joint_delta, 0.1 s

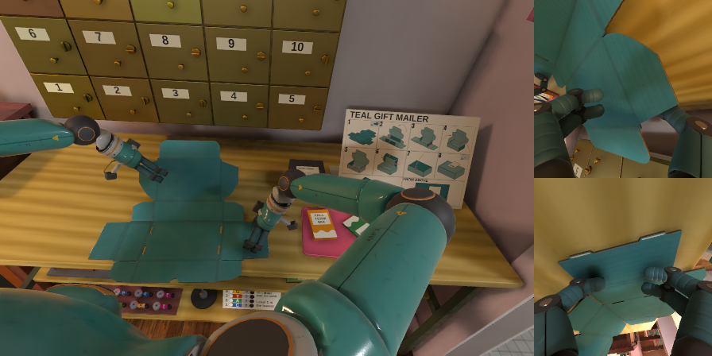R joints 80 65 -83 89 -70 50 36, 499 -194 6, -4 44 -90, -99 11 9, 45, tips 0 -30 128, 12 33 129, -12 31 131. L joints 91 54 -78 80 -83 41 87, 646 97 110, 34 -49 -80, 71 69 -12, 46, tips 0 32 129, 12 -31 130, -12 -31 131. Torso joints 435. Base. Camera 28 -230 651, 75 0 -66, 3 -100 4

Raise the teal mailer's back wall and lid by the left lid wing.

R494494498491501497494503t500496503i500497503m500500500 L521542484589444503485499t500500501i500499500m500501500 B500500500
